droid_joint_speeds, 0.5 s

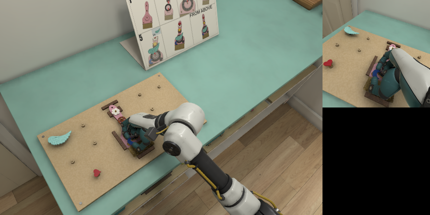R joints 23 25 104 38 -77 26, 561 -281 18, 7 44 -89, 99 -15 0, 11, tips 18 28 107, 18 64 108, 6 45 63, -10 43 56, -22 41 51. Torso joints 272. Base. Camera 343 -71 670, 29 -48 -83, -76 -64 10

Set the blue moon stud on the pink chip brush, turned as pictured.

[-0.01, 0.00, 0.00, 0.00, 0.02, -0.01, 1.00, 0.000, 0.000, 0.000, 0.000, 0.000, 0.000, 0.000, 0.000, 0.000, 0.000, 0.000, 0.000, 0.000, 0.000, 0.000, 0.000, 0.000, 0.000, 0.000]
